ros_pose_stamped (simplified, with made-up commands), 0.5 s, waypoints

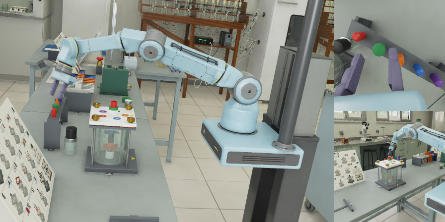R 812 -88 976, 33 27 -91, 64 -77 0, 43. Base. Camera 664 1474 1421, -19 -94 -29, -98 16 12
pose: {position: {x: 0.8120, y: -0.0884, z: 0.9762}, orientation: {x: -0.918, y: -0.332, z: -0.205, w: 0.072}}
gripper: {position: 0.0426}
base: {forward: 0.0000, left: 0.0000, turn_left: 0.000}

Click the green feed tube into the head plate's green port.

pose: {position: {x: 0.8068, y: -0.0767, z: 0.9314}, orientation: {x: -0.918, y: -0.332, z: -0.205, w: 0.072}}
base: {forward: 0.0000, left: 0.0002, turn_left: 0.000}
